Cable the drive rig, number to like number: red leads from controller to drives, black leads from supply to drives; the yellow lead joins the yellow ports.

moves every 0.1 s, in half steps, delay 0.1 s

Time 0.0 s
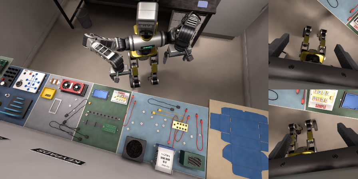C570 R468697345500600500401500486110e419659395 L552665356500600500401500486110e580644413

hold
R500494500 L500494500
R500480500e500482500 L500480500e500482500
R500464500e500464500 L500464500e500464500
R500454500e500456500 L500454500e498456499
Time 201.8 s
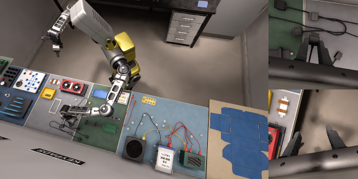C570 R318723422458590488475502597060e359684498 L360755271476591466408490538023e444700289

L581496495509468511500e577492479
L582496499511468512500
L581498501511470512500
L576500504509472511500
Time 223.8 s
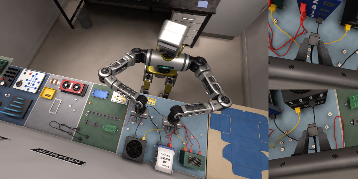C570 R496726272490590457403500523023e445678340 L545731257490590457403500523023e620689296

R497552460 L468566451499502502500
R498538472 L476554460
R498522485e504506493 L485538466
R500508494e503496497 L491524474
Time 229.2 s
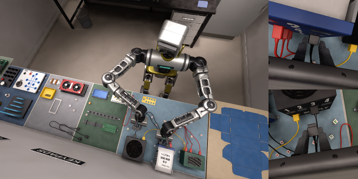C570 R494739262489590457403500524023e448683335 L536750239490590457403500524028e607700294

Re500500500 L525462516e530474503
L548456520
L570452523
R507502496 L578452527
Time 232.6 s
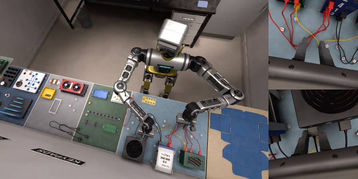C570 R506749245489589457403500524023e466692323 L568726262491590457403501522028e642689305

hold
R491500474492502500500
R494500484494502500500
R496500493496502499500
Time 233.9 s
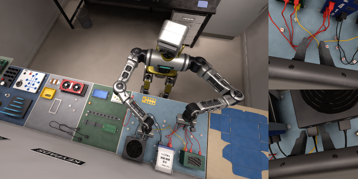C570 R505749245490590457403500524031e465691324 L568727261491590457403501522028e642689305

hold
hold
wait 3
R501492502
R502482507
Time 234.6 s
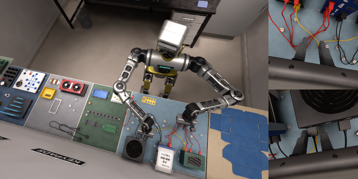C570 R505749245490590457403500524028e465691324 L568727261491590457403501522028e642689305

R504468516
R505458524
R506444537
R504436551500500500515 L501498502500500500515
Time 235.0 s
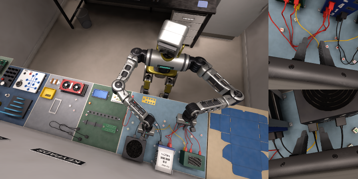C570 R506743248490590457403500524028e463688325 L568727261491590457403501522028e642689305

R486442563e457460531 L506496508
R467458570500500500523 L511494514500500500535
R449472575 L515492519
R440478578502498499520 L517490522500500500540
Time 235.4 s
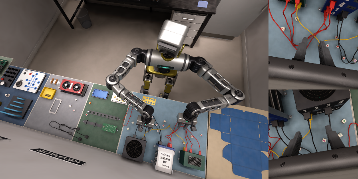C570 R503731261490589456403500524062e454680332 L570726263491590457403501522028e643689306

R435480579 L517490522500500500540
R435480579502498501519e435494573 L519490522500498500540
R436480577e440494578 L519492522500498500534
R439482574502498501509 L517492520500500500524
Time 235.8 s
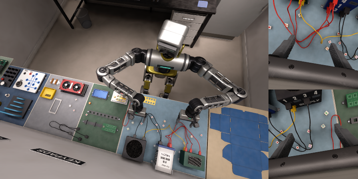C570 R490726278491589456403501523101e438679347 L573724267491590457402501522086e647688308

R452488559 L512494516
R465492540 L509496511
R482496520
hold
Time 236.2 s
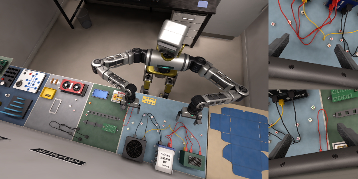C570 R480723291491590457402500522110e429680361 L576723271491590457402500522110e650688311

L500500500
hold
hold
L494504507502504499500
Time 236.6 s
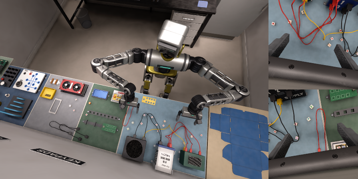C570 R479723292491590457402500522110e429680362 L577722271491590457402500522110e650688311

R498500501 L483508514504510495497
R494498505 L472514525503520488500
R494498507 L461520532506528485500
R494498505 L456522537506532485500
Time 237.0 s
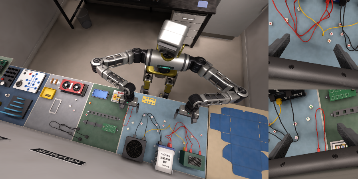C570 R478722293491590457402500522110e428680362 L572725275492591460406506533107e648688309

R493498504 L455524539506532485495
R492498506 L455524541508532486500e459494476
R492498506 L454524543508534486497e457492477
R493498504 L455522541508534488500
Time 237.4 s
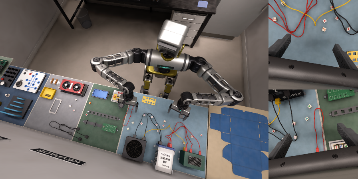C570 R477722294491590457402500522110e428680364 L562730284493594467418513555099e639687303

R494498505 L455524541508534488500
R494498507 L455524539508534488500
R492498506 L453524540508536488495
R492498506 L453522540507536490500
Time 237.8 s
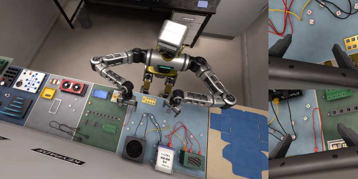C570 R475722295491590457402500522110e427681366 L552735293495597474437517576094e628687299

R494498507 L455522541509534490500
R494498505 L455524541509534492500
R493498504 L455524541509534492495
R492498506 L455522539509536492500
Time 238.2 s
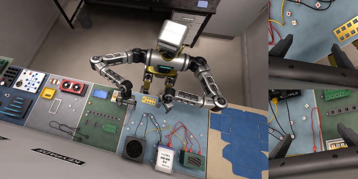C570 R474721296491590457402500522110e426681368 L542740302496598482460515591089e616689295

R494498507 L455522541509536492497
R494498505 L455522541510536495500
R493498504 L455522541510536495500
R492498506 L455524541510534495500e443508502
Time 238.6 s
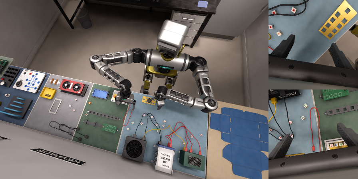C570 R472721297491590457402500522110e425682370 L532745311498599490488510599086e603692294

R494498507 L455522541509534496495
R494498505 L455520539509534498500
R494498505 L460520536507532498500
R494498505 L469516528507526498500
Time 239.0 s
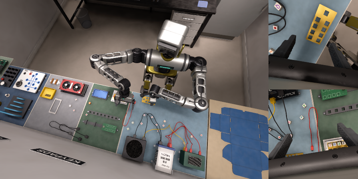C570 R471720299491590457402500522110e425682372 L522750320499600497514503599081e591694295

L480510517504516499500
L491506508502508501500
L497502503500502500500
hold
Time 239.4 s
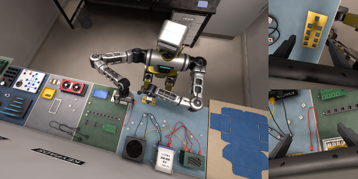C570 R470720299491590457402500522110e424682372 L519752323500600500525500597081e586696296

hold
L501518498500500500495
L501538498500502500488
L502556499
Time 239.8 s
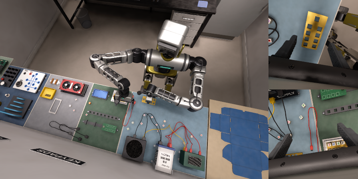C570 R470720299491590457402500522110e424682372 L519755323500600500525500597069e585697296

L502564499502502501500
L501554498
L500538500500502500500
L500528500
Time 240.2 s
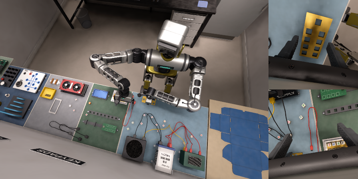C570 R470720299491590457402500522110e424682372 L519767323500600500526500597069e586704296

L500522500
L500514500
L500508500
hold
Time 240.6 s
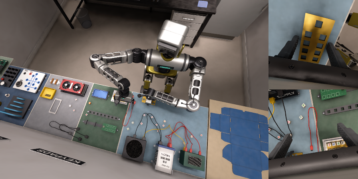C570 R470720299491590457402500522110e424682372 L519771323500600500527500596069e585707297

hold
hold
L500500500500500500495
hold
L500500500500500500495
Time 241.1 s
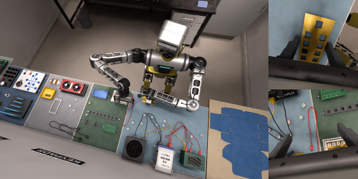C570 R470720299491590457402500522110e424682372 L519771323500600500527500596064e585707297

hold
L500500500500500500495
hold
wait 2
L500490500500500500495
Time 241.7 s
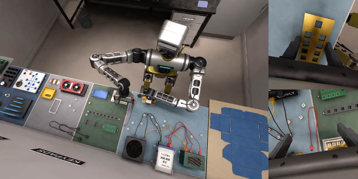C570 R470720299491590457402500522110e424682372 L519771323500600500527500596057e585707297

L500478500
L502466499
L507460496
L527466481e529474492
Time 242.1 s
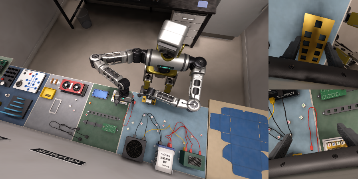C570 R470720299491590457402500522110e424682372 L519767323500600500527500596057e586705296

L551480463e560482488
L567492449e582488489
L577498443
L580500442
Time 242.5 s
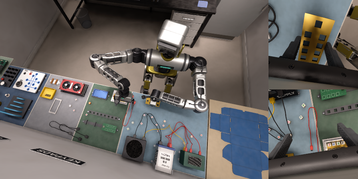C570 R470720299491590457402500522110e424682372 L529762316500600500527500596057e598701294

L580500442
L580500440
L580500440
L580500440
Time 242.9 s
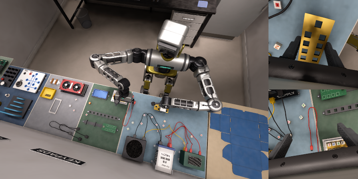C570 R470720299491590457402500522110e424682372 L546762303500600501527500596057e618700295

L580500442e572492525
L580500442e567492528
L580500440e561490528
Re502498501 L580500442
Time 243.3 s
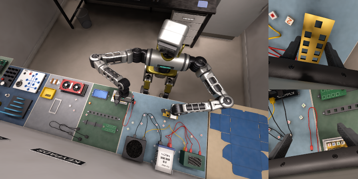C570 R470720299491590457402500522110e424682372 L564762290500600501527499596057e635699301

L575500445
R500498500 L559512457
L537526473
L516530488
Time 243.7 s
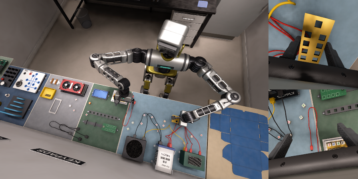C570 R470720299491590457402500522110e424682373 L580763278500600501527499596057e645698306

L505528497
L500520500
L500512500
hold
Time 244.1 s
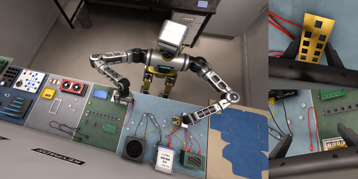C570 R470720299491590457402500522110e424682373 L582769276500600500527500596057e646701307

hold
hold
L500502500500500500511
hold
hold
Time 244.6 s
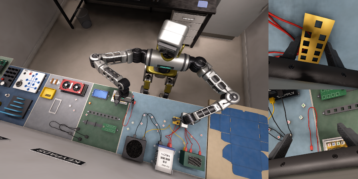C570 R470720299491590457402500522110e424682373 L582769276500600500527500596068e646701307

hold
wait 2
L500492500
L500480500
L498460499
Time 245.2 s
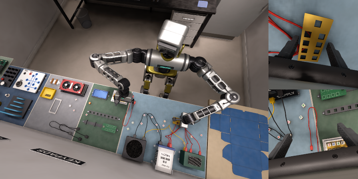C570 R470720299491590457402500522110e424682373 L582769276500600500527500596068e646701307

L499442502500498500500
L500434500498494499500
R502500499 L499438498498488501504
R505502497 L497454497495478503500
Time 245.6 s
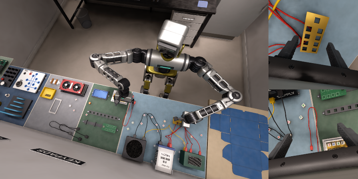C570 R470720299491590457402500522110e424682373 L582757276500600499525501597068e647697308

R506502495 L497468497493470504508
R506502495 L497476497493468504500
R506502495 L497478495493468504503
R506502493 L497480495493468504500
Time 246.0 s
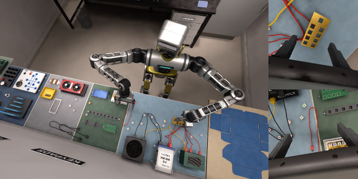C570 R471720298491590457402500522110e425681371 L581749276498600494505506600076e648694308

R508502494 L497480497493466504503
R507502496 L495478496492466506500e501486502
R506502495 L495478496492468506504
R506502495 L497478495492468506500
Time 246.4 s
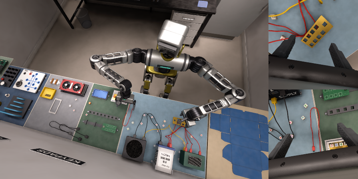C570 R473721297491590457402500522110e425681369 L580744275497599488479511597082e649692309

R506502495 L497478495491466508503
R506502495 L497478497491466508500
R506502495 L497478497493468508503
R506502495 L495478494493468510500
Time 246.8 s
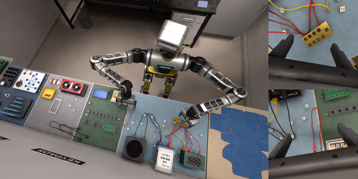C570 R474721296491590457402500522110e426681368 L579740274496598480454516588089e649691310

R508502494 L495478494493468510504
R508502494 L497478497493468510500
R506502495 L497478497493468510503
R506502495 L497478497492468512500
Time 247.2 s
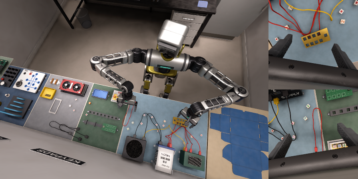C570 R475722295491590457402500522110e427680366 L579735273494596474433516573096e650689310

R506502495 L495478496492470512503e503486505
R507500496 L497478495494470513500
R507500496 L497478497494468513504
R506502495 L497478497494468513500
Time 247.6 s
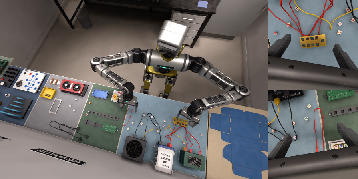C570 R477722294491590457402500522110e428680364 L578730272492594467417512554102e651687311

R506502495 L495478496494470515503
R506502495 L495478494494472515500
R506502495 L497480495494474513500
R504502495 L499486498495480509500
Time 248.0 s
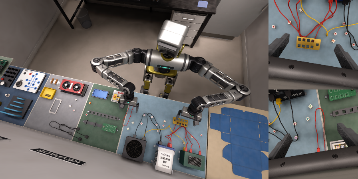C570 R478722293491590457402500522110e428680363 L577725271491591460405504532109e651686312

R503500497 L498492499498486508500
L500496500
L500498500
hold
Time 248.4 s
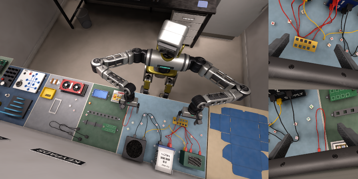C570 R479723292491590457402500522110e429680362 L577723271490590457402500521109e651686312

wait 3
B500500501
B500500506
B500500513
B500500520
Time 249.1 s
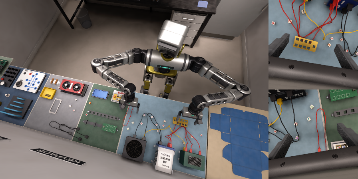C570 R479722292491590457402500521110e429680361 L577723271491590457402500521109e651686312

B500500527
L502500501 B500500534
R502500499 B500500540
B500500545
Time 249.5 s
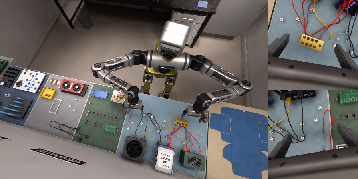C570 R488723286494590456401500513110e432680351 L587723274494590457401500513109e657686321

B500500551
B500500557
L502500501500498500500 B500500562
B500500566
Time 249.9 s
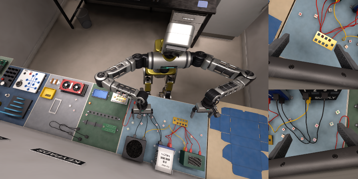C570 R505723277501590456400500498110e440680333 L605723281501590456400500498109e667686338

B500500569
B500500573
R502500501 B500500576
B500500579
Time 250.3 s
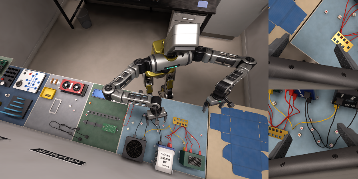C570 R530723270510590457403500477110e455680311 L628723294510590457403500476109e676686364

B500500581
B500500583
B500500583
R500500500500498500500 B500500583
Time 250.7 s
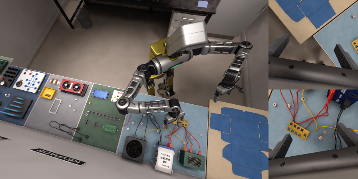C570 R561723269521590461411500453110e478680289 L649723316520590461412500453109e679686395

B500500583
B500500582
B500500580
B500500578
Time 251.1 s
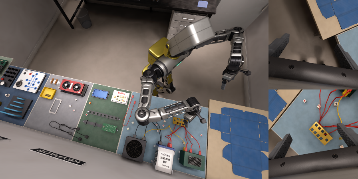C570 R592723275530590468427500432110e507680274 L665723343530590468427500432109e675686428

B500500576
B500500573
B500500569
B500500565
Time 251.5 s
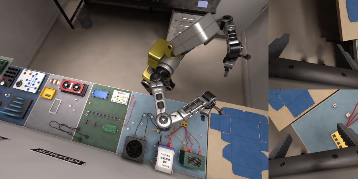C570 R619723288536590476445500417110e535680267 L674723371536590475445500417109e663686455

B500500560
B500500555
R499500498 B500500550
B500500544
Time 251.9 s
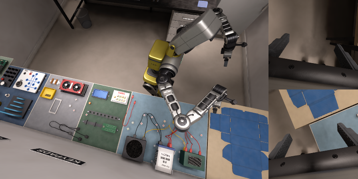C570 R637723302540590483461500408110e559680266 L676723394540590483461500408109e649686475

B500500538
L501500498 B500500532
B500500525
R498500499500502500500 B500500518
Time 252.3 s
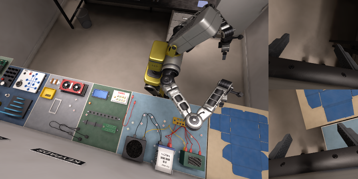C570 R647723313542590488473500404110e574680268 L674723409542590488473500404109e639686486

B500500512
L501500498
B496500497
B488500488
